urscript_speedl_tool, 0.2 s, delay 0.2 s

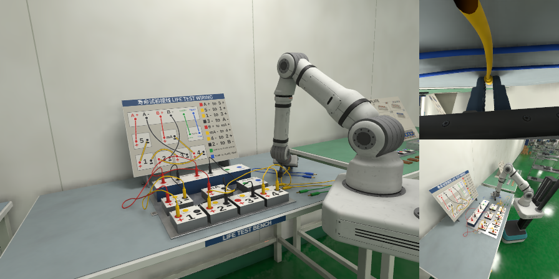R 391 405 1234, 42 56 72, -87 2 49, 11. Base. Camera 421, -1 19 98, 100 7 0

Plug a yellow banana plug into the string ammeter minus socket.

speedl(in_tool([-0.158, 0.009, -0.132, 0.00, 0.09, -0.02]), a=5)
rq_move(255)
set_base([0.000, 0.000, 0.00])
